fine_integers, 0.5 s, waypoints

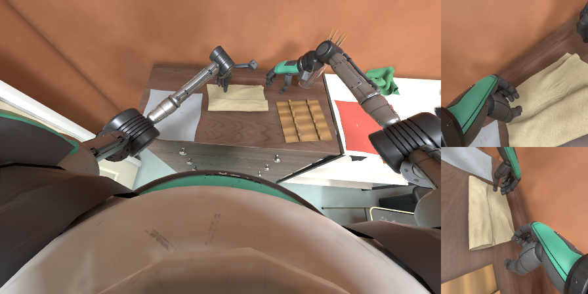R 597 -155 216, 1 0 -100, 51 86 0, 44, tips 15 17 124, 21 76 125, 4 76 125, -12 77 121, -28 79 109. L 578 66 203, -5 0 -100, -99 -14 5, 17, tips 15 -31 124, 21 -62 125, 4 -63 125, -13 -63 121, -28 -65 109. Base. Head 9 66. Camera 72 9 720, 38 6 -92, 15 -99 0
59687,-15543,21593,8300,30214,39,4429,1495,1680,12437,2114,7619,12516,444,7599,12515,-1238,7662,12125,-2779,7861,10911,57824,6585,20294,23415,-20364,-560,1664,1517,-3100,12438,2110,-6247,12497,368,-6281,12523,-1254,-6277,12132,-2801,-6515,10922,0,0,0,1503,11483

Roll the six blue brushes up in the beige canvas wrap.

59028,-16361,21616,5780,30786,58,4456,1508,1707,12359,2110,7628,12515,443,7591,12518,-1236,7677,12126,-2773,7880,10910,57757,3264,19664,23363,-20399,-579,1698,1507,-3025,12440,2107,-6290,12517,368,-6260,12548,-1251,-6266,12196,-2777,-6525,10913,0,21,0,1475,11474
